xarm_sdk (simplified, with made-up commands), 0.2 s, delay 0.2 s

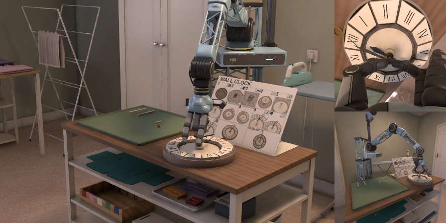R 812 -318 86, 3 -2 -100, 90 -43 4, 7, tips 0 -17 158, 30 113 167, 0 13 160, -30 109 169. Base. Camera 2712 -592 708, -96 7 -26, 7 100 0
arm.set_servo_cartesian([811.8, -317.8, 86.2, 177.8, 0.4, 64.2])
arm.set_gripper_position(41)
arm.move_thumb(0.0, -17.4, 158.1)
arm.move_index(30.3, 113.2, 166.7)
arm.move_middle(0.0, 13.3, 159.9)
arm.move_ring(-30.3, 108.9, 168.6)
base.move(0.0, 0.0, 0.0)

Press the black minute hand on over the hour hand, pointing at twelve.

arm.set_servo_cartesian([811.9, -317.9, 89.0, 177.8, 0.4, 64.2])
arm.set_gripper_position(0)
arm.move_thumb(0.0, -16.1, 157.1)
arm.move_index(30.3, 116.5, 163.6)
arm.move_middle(0.0, 9.6, 158.0)
arm.move_ring(-30.3, 109.6, 167.8)
base.move(0.0, -0.1, 0.0)
